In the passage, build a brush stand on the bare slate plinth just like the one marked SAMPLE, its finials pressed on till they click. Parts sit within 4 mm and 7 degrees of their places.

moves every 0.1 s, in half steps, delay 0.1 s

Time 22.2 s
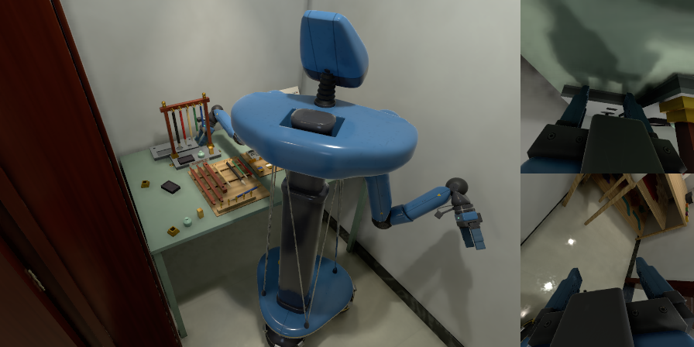C538 R702734435517564425474430434094e638754493 L401758659442576469547500412060e476716609

L453506471490498517500
L448512469490498517500
L446514468490498517500
L444516466488498517500
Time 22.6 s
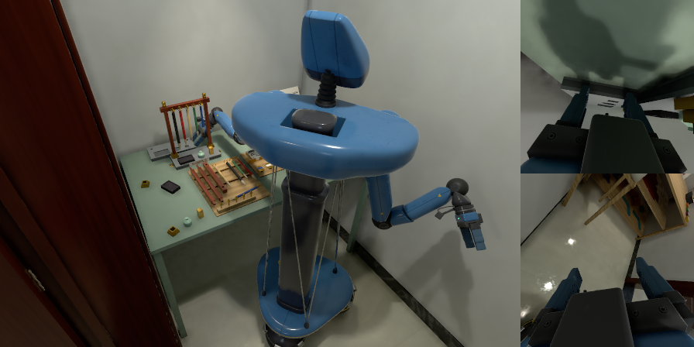C538 R703735435517564425474430434094e638754493 L395756656433566465547501412060e476716609

L442516466488496519500
L444516466488496517500
L455516471491498511500
L465518474
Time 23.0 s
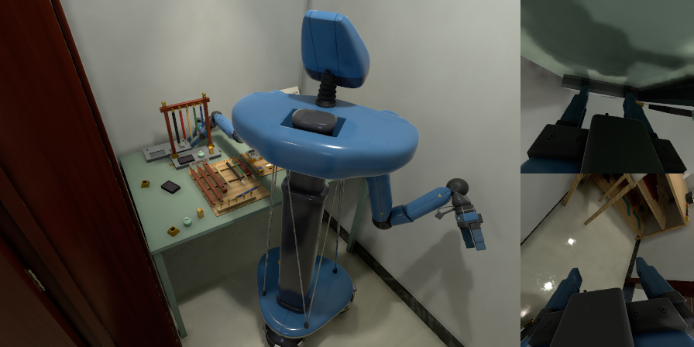C538 R703735435517564425474430434094e638754493 L390756654425554461547501412060e474713610

hold
hold
L500508496
L513496505502500498500
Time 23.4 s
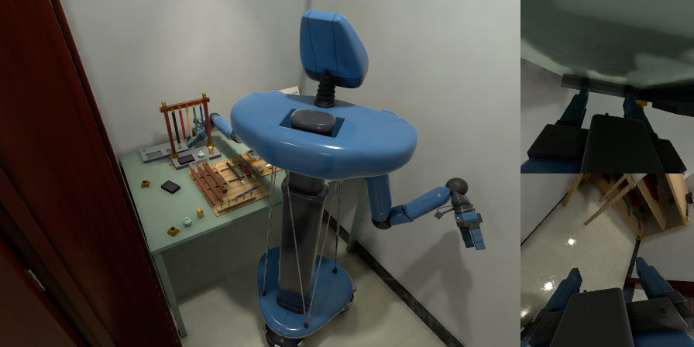C538 R702735435517564425474430434094e638754493 L387756652425552460547501412060e473713609

L521490508506500485500
L529488509513498472500
L542486518517498468500
L557488526517498468500
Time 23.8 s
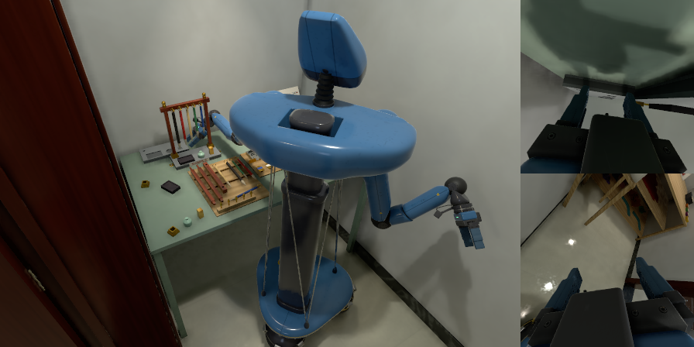C538 R702734435518564425474430434094e638754493 L392754653433565463548500412060e474716608

L564490533517500468500
L566492535519500468500
L568492537519500468500
L572492536517500468500
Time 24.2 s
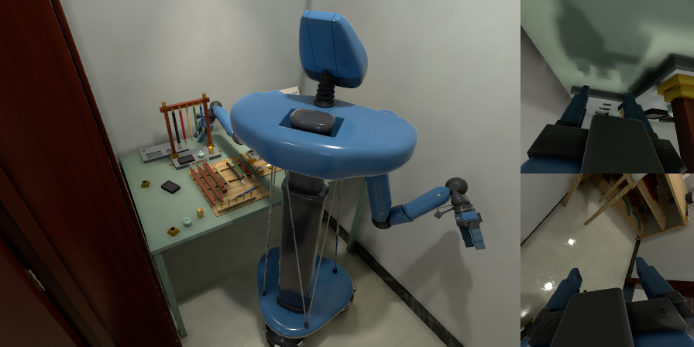C538 R702734435518564425473430434094e638754493 L406752661451583474548500412060e476716609

L575492538517500468500
L575496538517500468500
L570498537517500470500
L560498530513500474500
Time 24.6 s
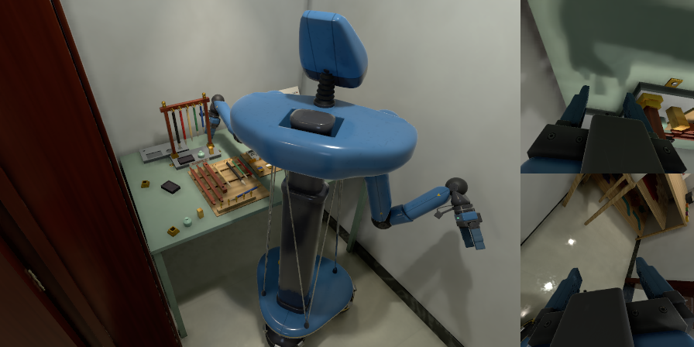C538 R702734435517564425473430434094e638754493 L423751669472595485547500412060e477714611

L536498516506500485500
hold
hold
hold
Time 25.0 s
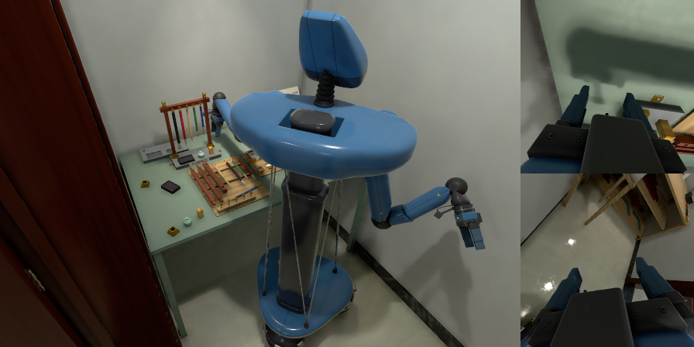C538 R702734435517564425473430434094e638754493 L429750672481598490547500412060e478714611

R500498500 L500498500
R500488500e500488500 L500490500e500488500
R500476500e498476500 L500476500e500476500
R500466500e498464500 L500464500e500464500
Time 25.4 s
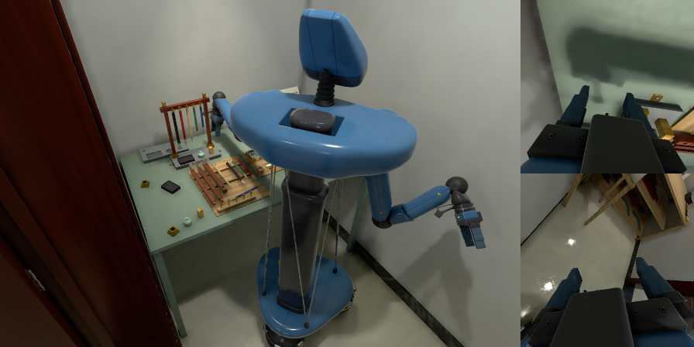C538 R702732435518564425473430434094e638753493 L429748673481598490547500412060e478713611

R500458498e502460500 L500456500e498458500
R500448498e510456497 L500448500e498456502
R500452500e506458499 L500452500e498458500
R500458500e500460500 L500458500e498460500
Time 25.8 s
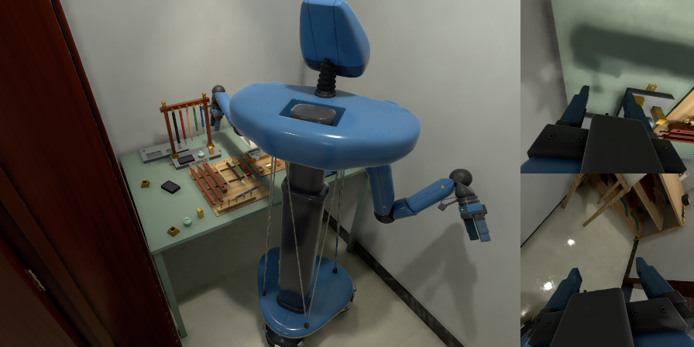C538 R702721435518564425473430434094e640742493 L429737673481598490547500412060e478702612

R500462500e498460500 L500462500e500460498
R500460500e498460500 L500460500e500460498
R500458500e500460500 L500458500e498460500
R500458500e502460500 L500458500e498460500
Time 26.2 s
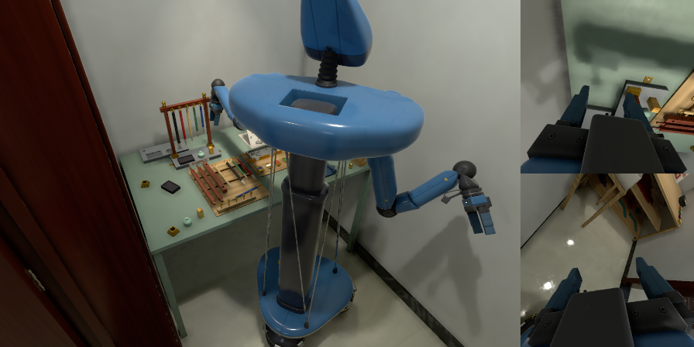C538 R702712435518564425473430434094e640733493 L429728673481598490547500412060e478693612

R500462500e498462500 L500462500e498462498
R500464500e498462500 L500462498e500462498
R500462500e498462500 L500462498e500462498
R500460498e500460500 L498460500e498460500
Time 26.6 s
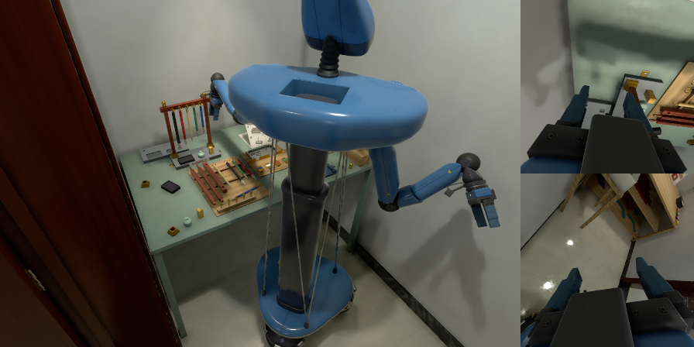C538 R702703435518564425473430434094e640724493 L429719672481598490547500412060e478684612

R500460498e500460500 L500460500e498460500
R500462500e498460500 L500460500e500460500
R500462500e498460500 L500462500e500460498
R500466500e494462501 L500466500e500462498
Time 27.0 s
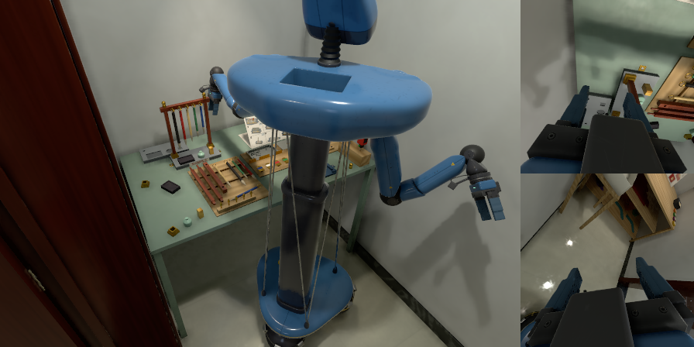C538 R702696435518564425473430434094e639718493 L429712673481598490547500412060e478678612

R500476500e490468503 L500476500e500468498
R500488500e492482503 L500488500e500484498
hold
hold
